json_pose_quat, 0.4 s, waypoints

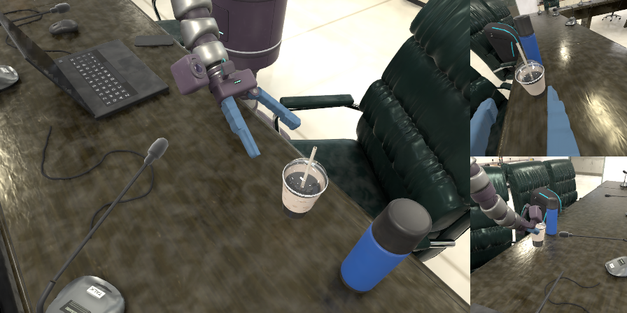R 429 590 899, 6 85 -52, 100 -7 -1, 116. Camera 768 942 1449, -40 -51 -76, -81 59 3
{"arm": {"position": [0.429, 0.590, 0.899], "rotation": [0.336, -0.639, -0.593, -0.357], "gripper": 0.116}}

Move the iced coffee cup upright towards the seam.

{"done": true}
